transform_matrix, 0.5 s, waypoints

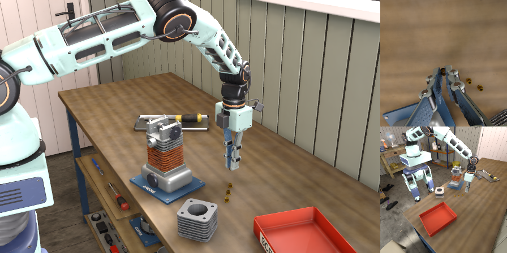R 615 162 63, -1 0 -100, 26 -97 -1, 9. Base. Camera 97 -823 680, 33 85 -41, 93 -38 -3
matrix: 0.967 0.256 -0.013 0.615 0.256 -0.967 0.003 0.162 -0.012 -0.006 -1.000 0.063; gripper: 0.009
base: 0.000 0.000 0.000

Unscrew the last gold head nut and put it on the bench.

matrix: 0.979 0.202 -0.007 0.618 0.202 -0.979 0.005 0.161 -0.006 -0.007 -1.000 0.026; gripper: 0.020
